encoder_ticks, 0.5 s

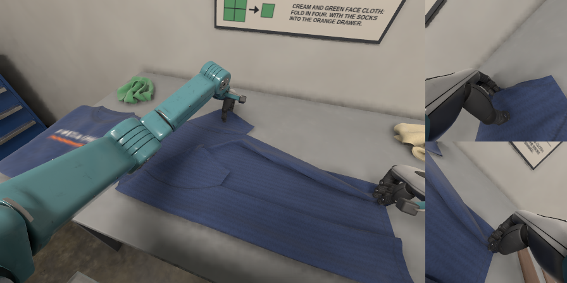R joints 78 69 -75 126 -139 67 -115, 523 -282 860, 9 0 -100, 100 0 9, 0, tips 13 37 125, 22 49 125, 2 51 126. L joints 74 10 -37 53 24 -70 24, 737 169 837, 0 0 -100, -100 0 0, 51, tips 15 -14 124, 21 -80 125, 4 -80 125. Torso joints 211. Base. Head 20 46. Camera 185 28 1265, 66 24 -72, 34 -94 0
2931,2828,1195,3478,462,2812,735,0,13,37,125,22,49,125,2,51,126,2890,2162,1622,2656,2318,1255,2319,51,15,-14,124,21,-80,125,4,-80,125,211,0,0,2048,2276,2568

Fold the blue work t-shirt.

2931,2828,1195,3478,462,2812,735,0,21,80,101,17,23,110,5,37,117,2889,2161,1622,2652,2319,1258,2318,42,15,-19,124,21,-75,125,4,-75,125,211,0,0,2048,2278,2568
